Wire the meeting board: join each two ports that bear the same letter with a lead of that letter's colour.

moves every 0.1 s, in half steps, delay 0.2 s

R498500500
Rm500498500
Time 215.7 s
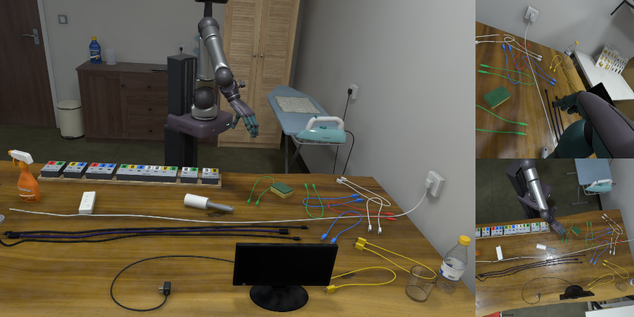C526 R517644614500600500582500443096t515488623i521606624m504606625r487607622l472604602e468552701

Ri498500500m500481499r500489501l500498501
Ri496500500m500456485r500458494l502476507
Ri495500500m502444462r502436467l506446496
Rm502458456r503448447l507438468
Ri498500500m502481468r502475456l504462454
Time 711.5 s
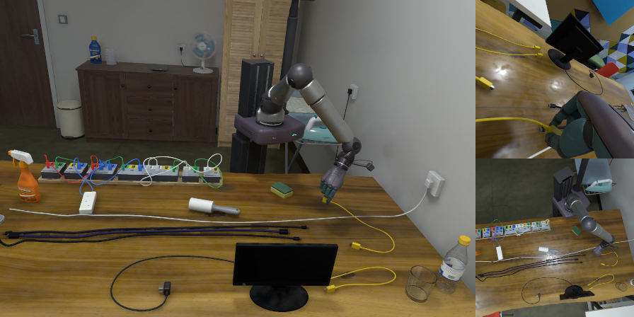C526 R600693566487599508447500415000t515536624i516557626m507546563r490543556l478542550e562575601

R401526567502504500500
R403538563
R411554559
R419568554
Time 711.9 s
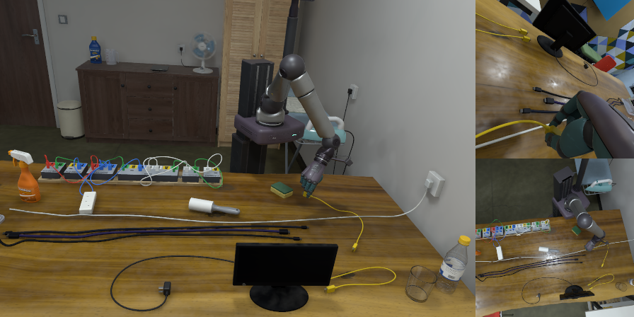C526 R582697578487599509446500416000t515536624i516557626m507546563r490543556l478542550e555571604

R434582546
R452590535500502500500
R469586524e509582449
R483570513e510572459
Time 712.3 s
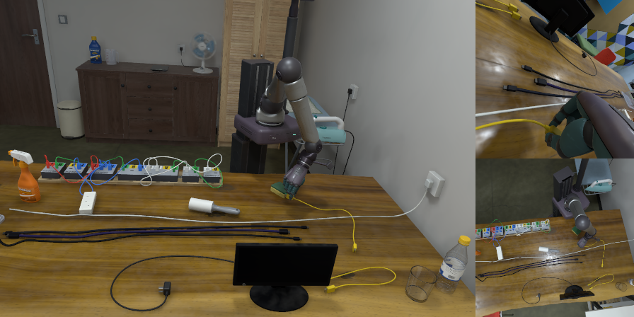C526 R571709585487599509445501416000t515536624i516557626m507546563r490543556l478542550e555579598

R490550509e506554472
R496532502
R498518502
hold
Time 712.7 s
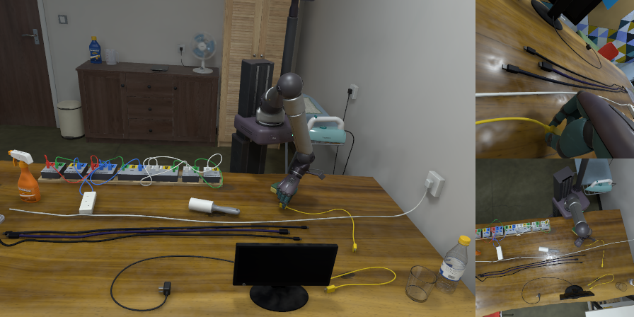C526 R568721588487599509445501417000t515536624i516557626m507546563r490543556l478542550e556589592

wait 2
Rt502513496i502486495
Rt501505499i501495499
Rt500499500i500501500
Rt500497500i500503500
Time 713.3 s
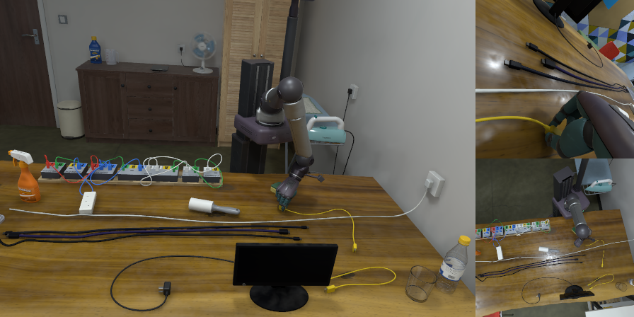C526 R568722588487599509445501417001t515536624i516557626m507546563r490543556l478542550e556590592

Rt500495500i499505500
Rt500492499i499509499m500498503r500498504l501498502
Rt500494500i499507500m500499504r500499504l501498505
Rt500497500i500503500m499500506r500498507
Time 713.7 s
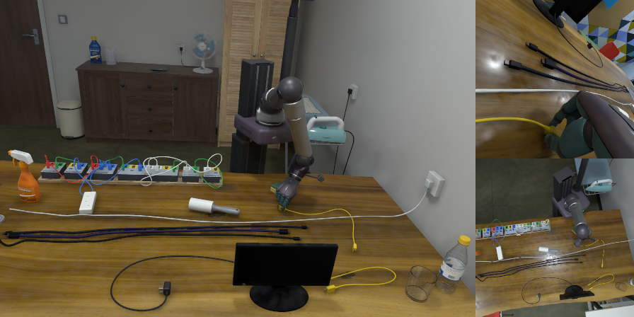C526 R568722588487599509445501417007t515532624i515562626m507545563r490543556l478542550e556590592

Rm499500504l500499506
Rm500498505r499500503
Rm500498504r500500502l500500504
Rm500499504r500500502l500500502
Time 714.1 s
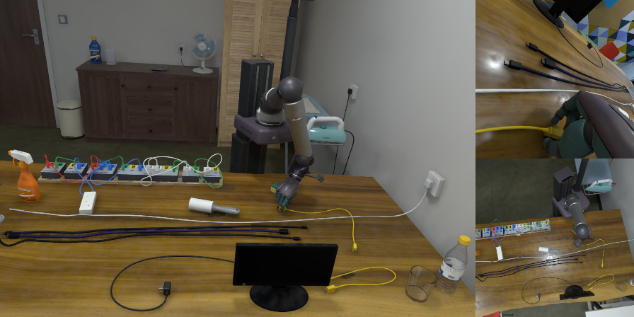C526 R568722588487599509445501417013t515527624i515567626m506544569r490541563l479539558e556590592

hold
Rr500500502
R500496500t500496500i500503500m500501501
R500474500m500501501
R500446500
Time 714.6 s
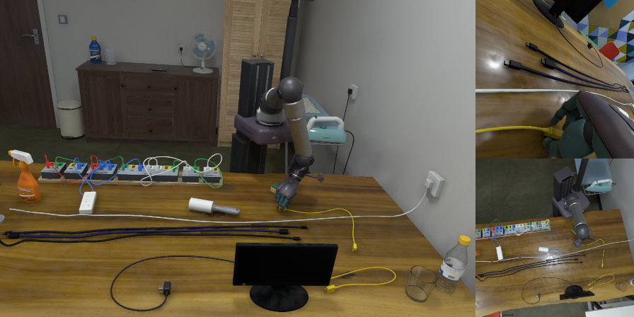C526 R568722588487599509445501417012t515527624i515566626m506542573r490541566l478539560e556590592

R498414502
R498400502
R498424502e479428549
R498460502e485466525
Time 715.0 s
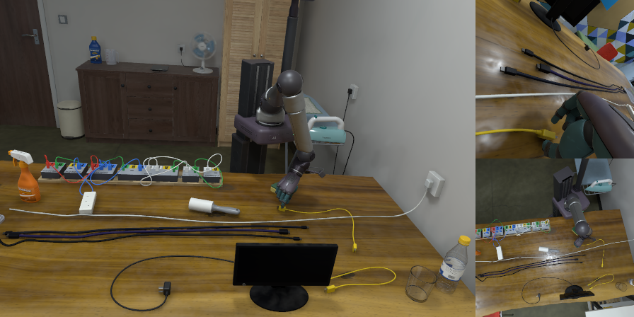C526 R568710588487599509445500417018t515523624i515569626m506543574r490541566l478539560e554578599

hold
hold
hold
hold
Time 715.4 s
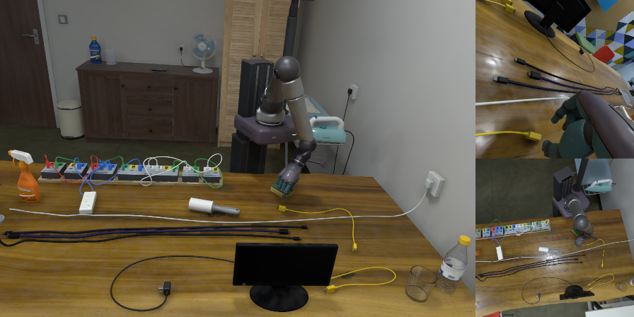C526 R568705588487599509445501417018t515523624i515569626m506543574r490541566l478539560e552573602

Rt500496501i499506501
Rt500486502i499518501
Rt500474501i499529500
Rt501470498i501529497
Rt501477496i501519496
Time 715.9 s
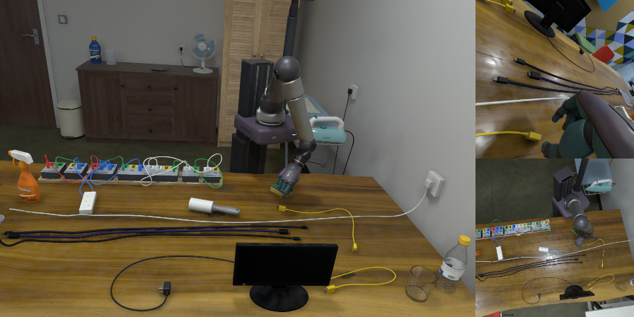C526 R568705588487599509445500417032t514515626i514581627m506543574r490541566l478539560e552573602

hold
Rt500495499
hold
hold
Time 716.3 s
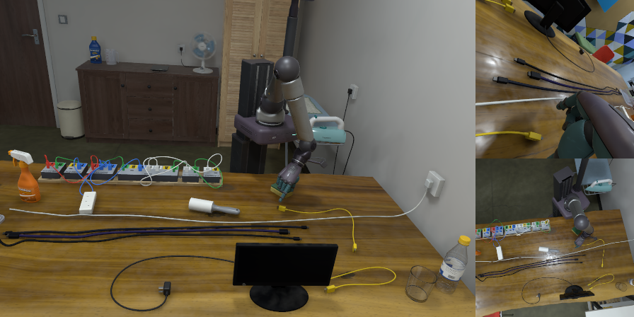C526 R568705588487599509445500417069t515488623i515602625m506543574r490541566l478539560e552573602

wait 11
R500496500t500503501i500499501
R500482500t500516501i500488500
R504466498500504500500t500516500
R517450487498516500500t500513498i500488495
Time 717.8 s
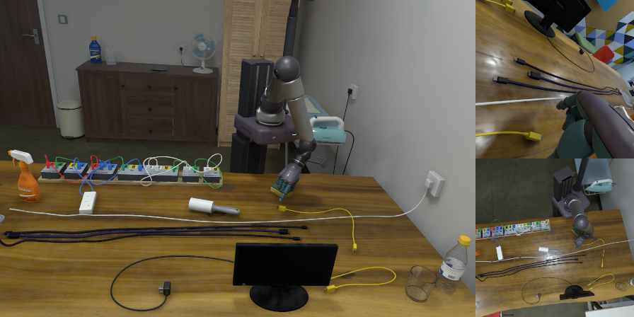C526 R568704588487599509445501417064t515492624i515599626m506543574r490541566l478539560e552572602

R540442470498532500500t500508493i500488484
R573458444498548498500t501511486i501488483
R602482424496558494500t500510485i501490488
R620500413489562491500t501511489i502490496
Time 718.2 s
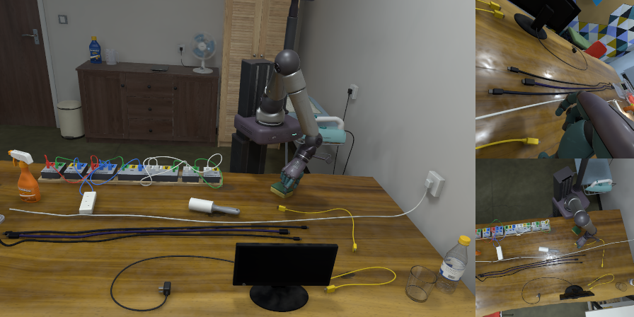C526 R574696583489599509432499427036t516510618i516579612m506543574r490541566l478539560e554568606

R625504409483562489500t501511495i501489500
R625504411477558487500t501510498i500495500
R623504411471556488500t501510499i500495500
R624506413461556488500t499497499i500498499r500500499
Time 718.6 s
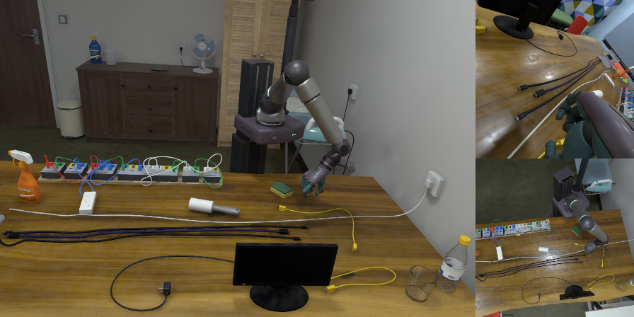C526 R596696566498600504410500457017t517523607i517568608m506543574r490541566l478539560e565579599

R622512415453554488500t500498499i501495498m500500498r500500498l501500498
R614522424447552491500t500499500i500498500m500501500r500499500l501500500
R604534430444548495500m500500501
R587562443444544499500t501504501r500500501l500500501
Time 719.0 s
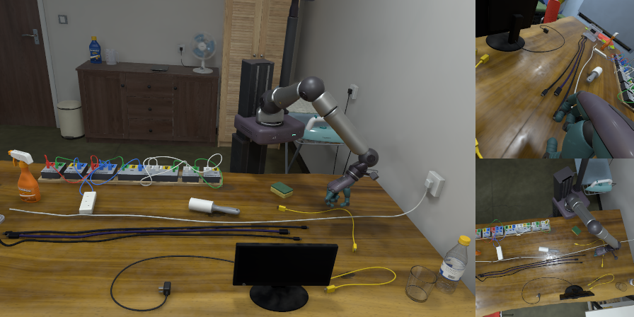C526 R618698550501598479401499490015t517524606i518564607m506543573r490540565l479539559e583593597

R570584456448538501500t500501500i500499500
R541584474462524502500t500504499i501495498m500500498r500501499l500500499
R519564487478512501500t500502500i500500499m500501500r499500500l500501500
R504534494490504501500t500503499i500498499m500500499r500500499l500500499
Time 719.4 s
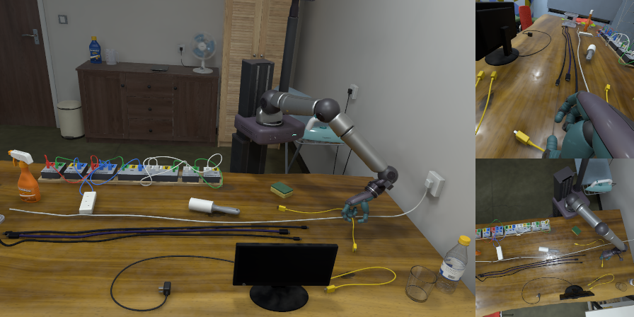C526 R631711541492587452401499514011t517527606i518563608m506543574r490540566l479539559e601616601

R498514498t500501500i499503501m500500501r500500501l500500501
hold
hold
R492508464
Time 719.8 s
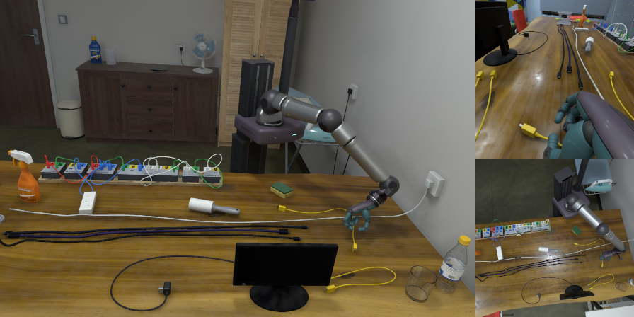C526 R632715540491585448401499516009t517530606i518564607m506543574r490540566l479539560e603622602

R486518431
R482540427500500498500
R487552449
R493554476
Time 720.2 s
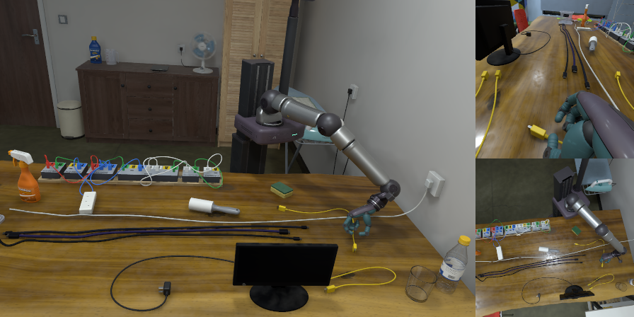C526 R630718531491585448401499517009t517530606i517565608m506543574r490540566l479539560e603631602

R496544492
R498526500
hold
hold
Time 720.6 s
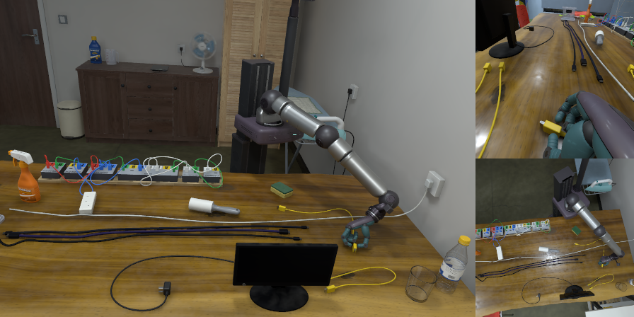C526 R630727528491585448401500516009t517530606i517565608m506543574r490540566l479539560e604642604

hold
Rt500505500i500495500
hold
Ri500495500
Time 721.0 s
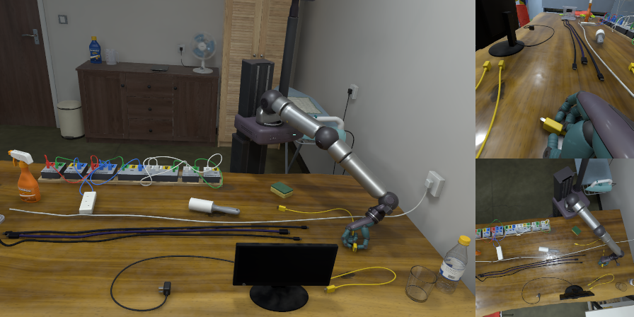C526 R630727528492585448401500516008t517530606i518564608m506543574r490540566l479539560e604643604

Ri500495500
Ri500495500
Rt500497500i500499499
Rt501502499i501496498m500500499r500500498l500500499
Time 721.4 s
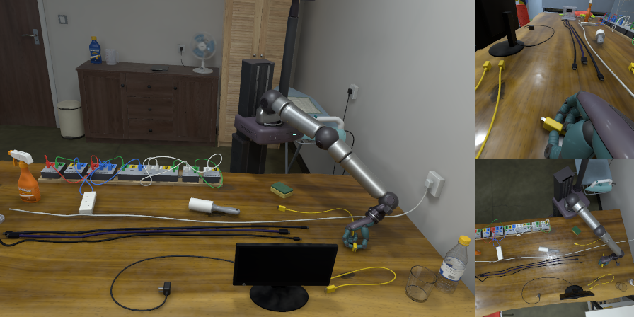C526 R630727528492585448401500516002t517534606i518558609m506543574r490540566l479539560e604643604

Rt501505498i501494497m500500497r500500497l501500497
Rt501507497i501493497
Rm500500497r500500497
Rm500500497r500500497l501500497
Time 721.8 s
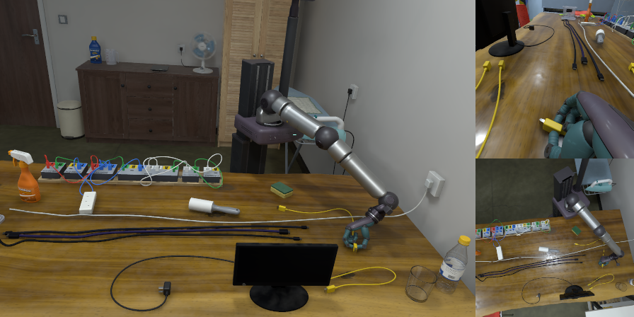C526 R630727528492585448401500516001t518534606i518557608m507543572r490540564l479539558e604643604

Rm500500497
Rm500500497r500500497
Rm500500497r500500497l500500498
R496496500t501508496i502491495m500500497l500500498
R496486502t502515492i503485491r500501498l500501499
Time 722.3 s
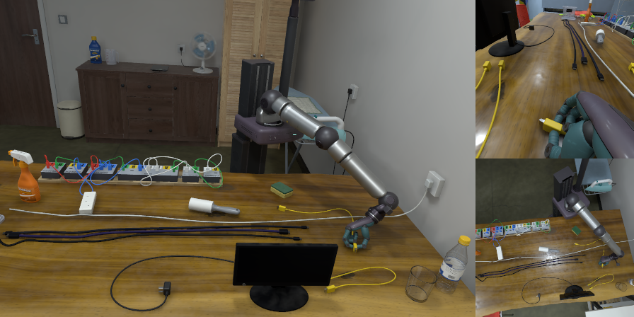C526 R630727528492585448401500516001t518534606i518557608m507544568r490540560l480539555e604643604

R494470502t503522487i505480486m500501498l500501499
R490438507500504500500i504479485m500501498r499501499l500501499
R485406513502508500500t503523486r499501498
R475374521502512500500i505478484l500501499
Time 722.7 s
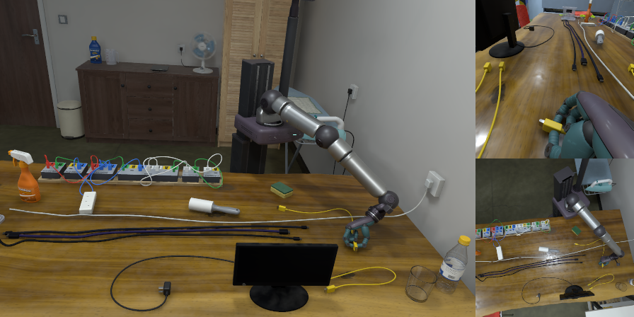C526 R630724528492585448401500516001t518535606i519557608m507544565r491541558l479540553e603637602

R467354526502514498500m500501499l500501499
R460346530500516500500
R456346536502520500500i505478483r500501499
R446354545502522500500
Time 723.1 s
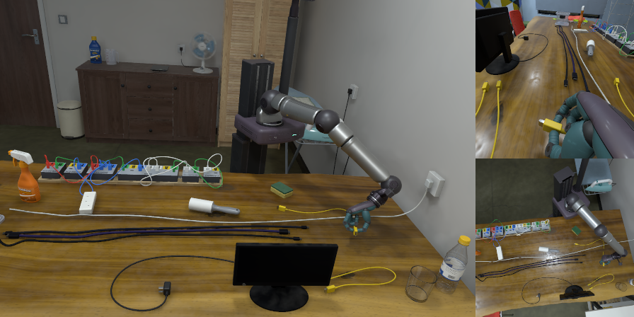C526 R625699532488585449403501524001t517535607i519557609m507545563r490542557l478541551e596612598

R433362554504526498500e441378515
R416382569506528498500
R402400579508530498500
R391422588510532497500
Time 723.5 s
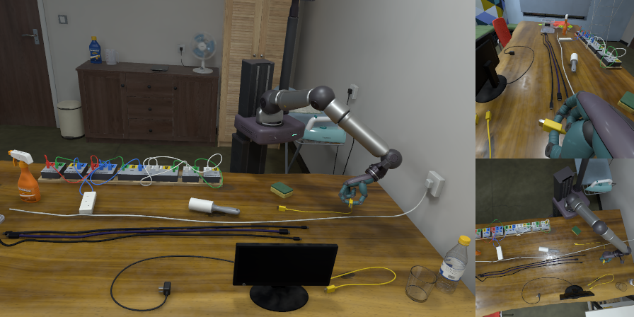C526 R614675541482586452407501538001t517535607i518557609m507546563r490542556l478541551e585590600

R383436592512532495500
R379452597514532493500
R375462601515532489500
R373472601519534487500
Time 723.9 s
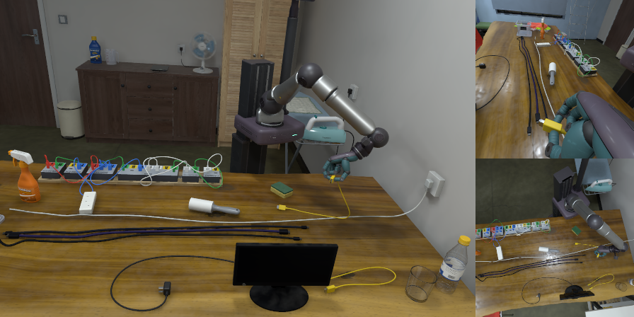C526 R597664555476589460415501552001t517535607i518557609m507546563r490542556l478541551e569572606

R371480601521534485500
R373486601521532483500
R373492601521530481500
R371496601523530477500
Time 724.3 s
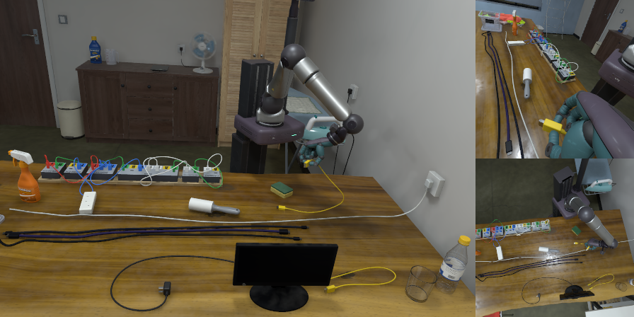C526 R575659574477594474426501568001t517535607i518557609m507546563r490542556l478541551e552558617

R369498601523530473500
R369502601524530469500
R369504603524530467500
R369510601526530463500
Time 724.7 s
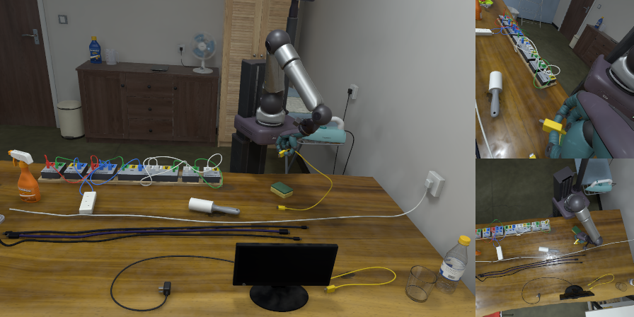C526 R552658592488599489440501580001t517535607i518557609m507546563r490542556l478541551e539549633

R369512601524530459500
R367518601523530453500
R367524601523530449500
R369536601523530443500e400528509
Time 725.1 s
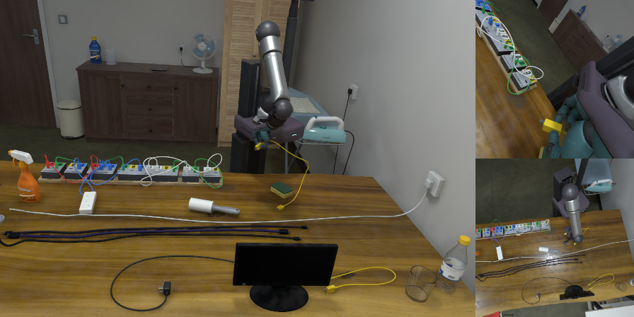C526 R530660610511599505455501590001t517535607i518557609m507546563r490542556l478541551e531546646

R373548597523530439500e372548497
R381568591519528437500
R392590584517528437500
R410616573513524439500
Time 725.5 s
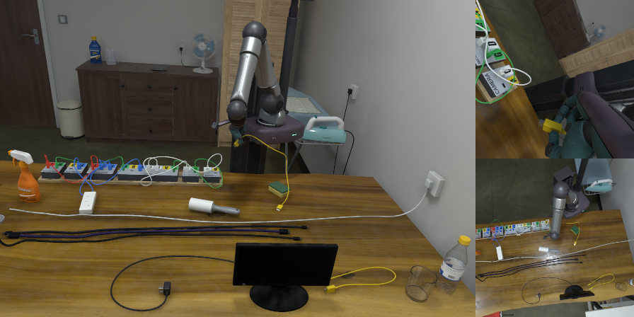C526 R509666628547588512473501596001t517535607i518557609m507546563r490542556l478541551e510553646

R427634560511522443500
R444640545508516454500
R462630534504512466500
R479600521501506480500
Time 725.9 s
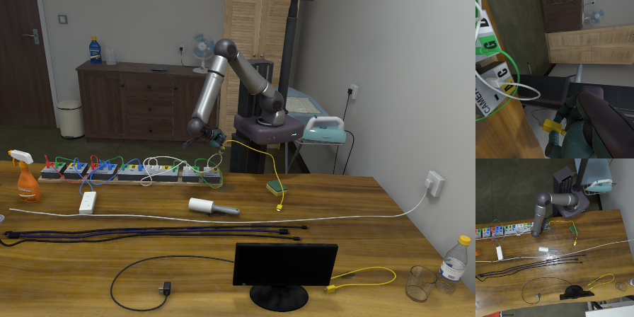C526 R493689641579560508490500599001t517535607i518557609m507546563r490542556l478541551e482579644

R493566510
R498534502500500498500
hold
hold
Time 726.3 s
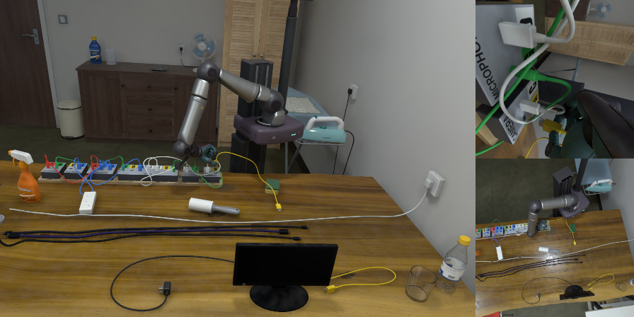C526 R490703643585552506493500600001t517535607i518557609m507546563r490542556l478541551e473594644

hold
hold
hold
R504500500
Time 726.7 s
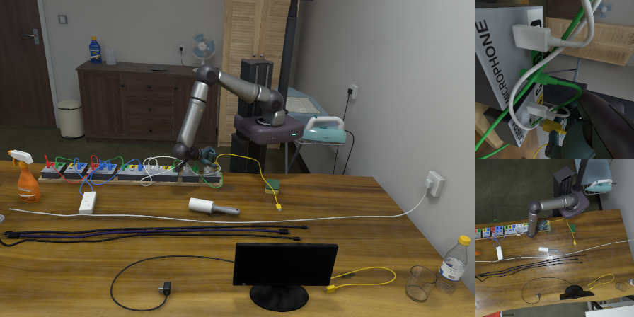C526 R490703643585552506493500600001t517535607i518557609m507546563r490542556l478541551e473595643

R506500500
hold
hold
hold
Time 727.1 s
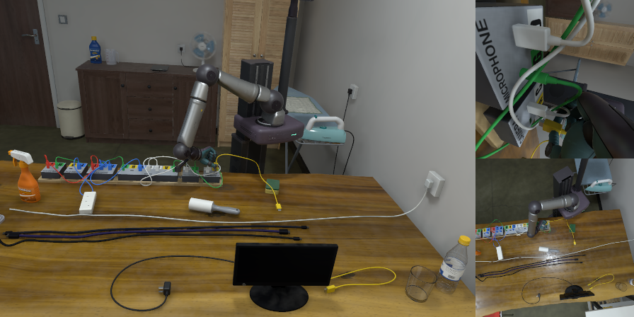C526 R490703643585552506493500600001t517535607i518557609m507546563r490542556l478541551e473594643

R502506500500498492500
R500514500499494486500
R500518500499494486500
R502518500
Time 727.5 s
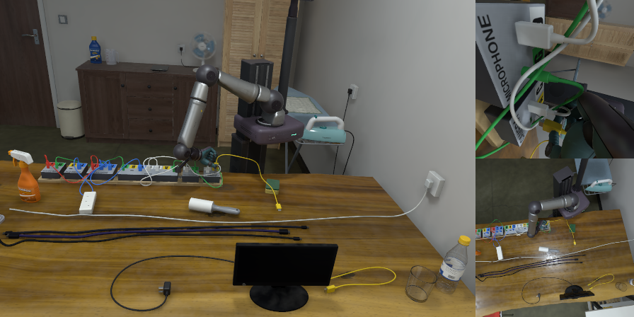C526 R490704643587549507491501600001t517535607i518557609m507546563r490542556l478541551e473597643

R502516500500498496500
R502514502
R502510500
R502506500
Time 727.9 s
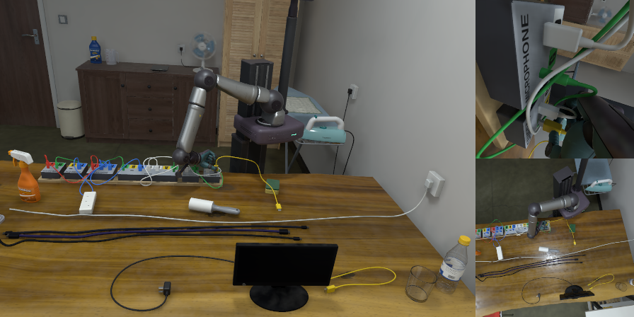C526 R490707643589546509489501599001t517535607i518557609m507546563r490542556l478541551e471601642

R502506500
R502506500
hold
hold
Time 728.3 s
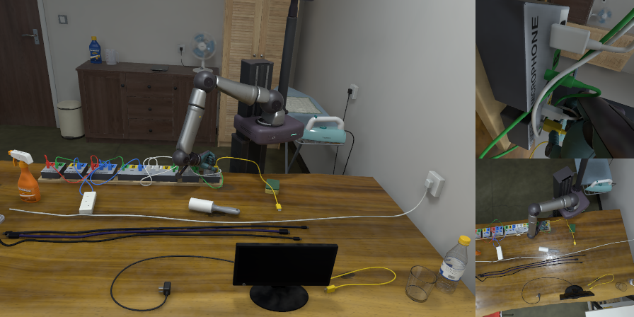C526 R490708643589546509489501599001t517535607i518557609m507546563r490542556l478541551e471602642

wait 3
R502504498500498500500
R502506500
R502508500500496500500
R500510500500498500500
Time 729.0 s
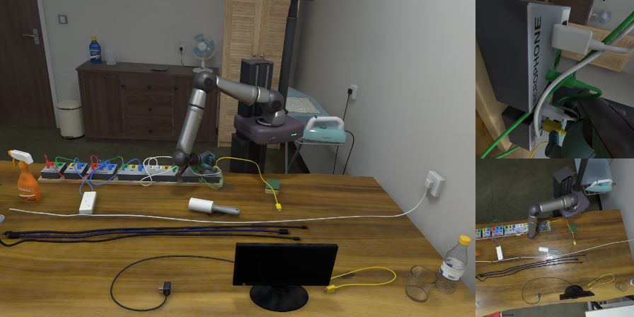C526 R490708643588546510489501599001t517535607i518557609m507546563r490542556l478541551e471602642

R500512498
R502514498
R502514498
R502514498
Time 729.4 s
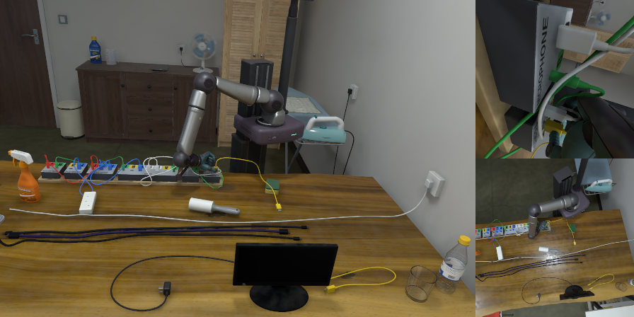C526 R490709643588546511488500599001t517535606i518557609m507546563r490542556l478541551e471603641

hold
hold
hold
R502504500t504521487i505480485m500499501
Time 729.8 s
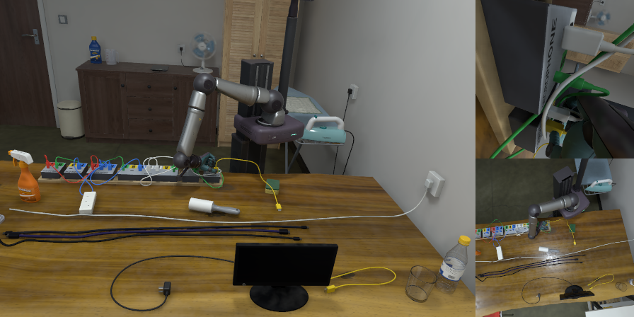C526 R490710643588546511488500599001t516535606i518557609m507545563r490542556l478541551e471604641

R502498500t502511494i502490492m500499505r500498502l500500502
R502494500t501499499i500503498m500500507r500499505l501497505
R500486500t501493502i499508499m500499509r500498509l501498505
R498472500t501491502i499509499m500499508l500499503
R496458500t500493501i499508500l500500502
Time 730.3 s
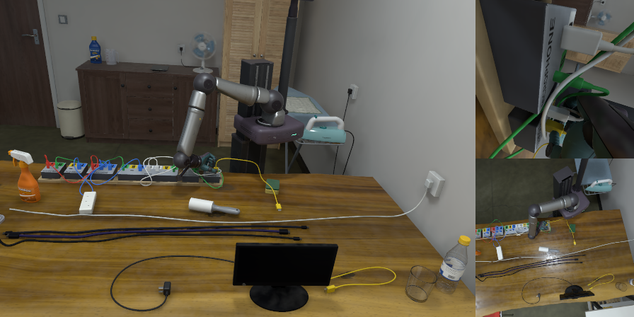C526 R490710643588546511488501599004t517534606i518560607m507544570r490540561l479539555e471603641

R496450500t500498499i500504500r500500502l500500502
R496446500i500500501
R498448500t500501499i500498500m500500499l500500502
R498456500i500498500
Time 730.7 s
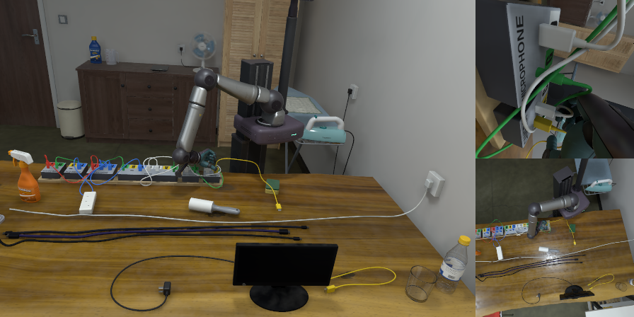C526 R490703643588546510488501599013t517527607i517568607m507543575r490540566l478539558e473597643

R500472500
Rl501500501
hold
hold
